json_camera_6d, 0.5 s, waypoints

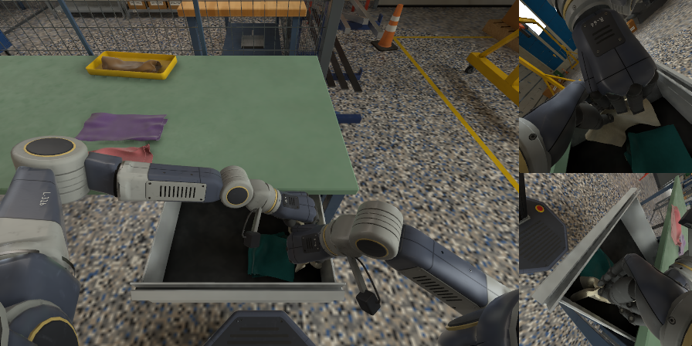R 114 196 552, 22 38 90, -97 15 18, 0, tips 14 37 125, 22 51 126, 4 51 126, -12 47 121, -27 49 109. L 114 142 593, 27 59 76, -96 17 21, 1, tips 15 -37 126, 22 -52 126, 4 -53 127, -12 -47 121, -27 -49 109. Base. Head 0 52. Camera 1371, 0 -61 -79
{"right": {"position": [0.114, 0.196, 0.552], "rotation": [0.063, 0.912, -0.406, -0.973, 0.146, 0.176], "gripper": 0.000, "thumb": [0.014, 0.037, 0.125], "index": [0.022, 0.051, 0.126], "middle": [0.004, 0.051, 0.126], "ring": [-0.012, 0.047, 0.121], "little": [-0.027, 0.049, 0.109]}, "left": {"position": [0.114, 0.142, 0.593], "rotation": [-0.001, 0.790, -0.613, -0.963, 0.165, 0.214], "gripper": 0.001, "thumb": [0.015, -0.037, 0.126], "index": [0.022, -0.052, 0.126], "middle": [0.004, -0.053, 0.127], "ring": [-0.012, -0.047, 0.121], "little": [-0.027, -0.049, 0.109]}, "base": [0.000, 0.000, 0.000], "head": [-0.001, 0.909]}

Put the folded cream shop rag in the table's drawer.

{"right": {"position": [0.029, 0.237, 0.603], "rotation": [0.078, 0.906, -0.415, -0.956, 0.185, 0.226], "gripper": 0.000, "thumb": [0.016, 0.052, 0.121], "index": [0.021, 0.044, 0.123], "middle": [0.005, 0.046, 0.123], "ring": [-0.012, 0.046, 0.121], "little": [-0.027, 0.049, 0.109]}, "left": {"position": [0.029, 0.183, 0.644], "rotation": [0.000, 0.789, -0.615, -0.945, 0.202, 0.258], "gripper": 0.000, "thumb": [0.016, -0.054, 0.121], "index": [0.021, -0.043, 0.123], "middle": [0.004, -0.047, 0.124], "ring": [-0.012, -0.047, 0.121], "little": [-0.027, -0.050, 0.109]}, "base": [0.000, 0.000, 0.000], "head": [-0.001, 0.910]}
